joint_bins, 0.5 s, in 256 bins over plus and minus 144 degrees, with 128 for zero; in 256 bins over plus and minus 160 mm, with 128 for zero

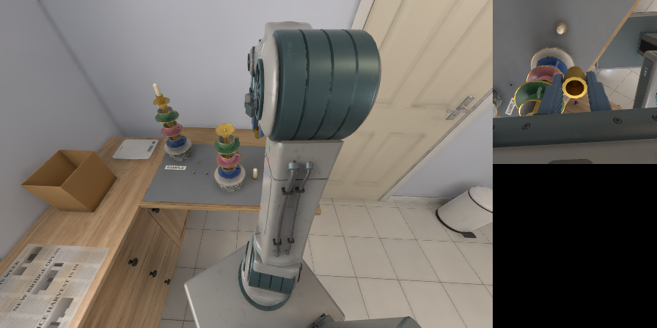R joints 42 4 13 107 0 70 -120, 412 -193 1162, 0 1 -100, -100 -3 0, 28. Torso joints 543. Base. Head -31 48. Camera -9 109 1554, 58 -35 -74, -52 -86 0

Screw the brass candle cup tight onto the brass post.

122 131 134 116 127 138 109 43 128 128 128 128 128 128
